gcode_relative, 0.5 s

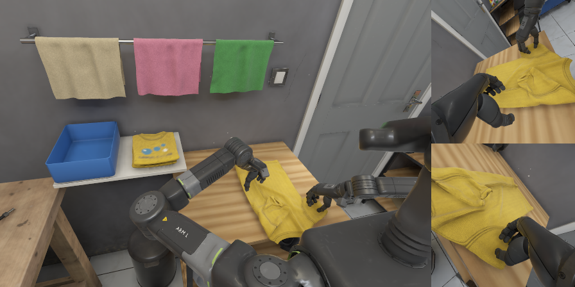R 376 -214 16, 0 0 -100, 90 43 0, 22, tips 16 29 124, 21 66 125, 5 65 125, -12 61 121, -27 63 109. L 453 44 121, 0 0 -100, -42 91 0, 60, tips 15 -9 124, 21 -84 125, 4 -84 125, -12 -84 121, -28 -87 109. Base. Camera -87 374 731, 78 -24 -58, -25 -97 6

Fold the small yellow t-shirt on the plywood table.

T1 G91 G1 X1.0 Y-15.3 Z0.0 A0.0 B0.0 C-0.4 S23.5
T2 G91 G1 X0.0 Y0.0 Z0.0 A0.0 B0.0 C0.0 S60.4
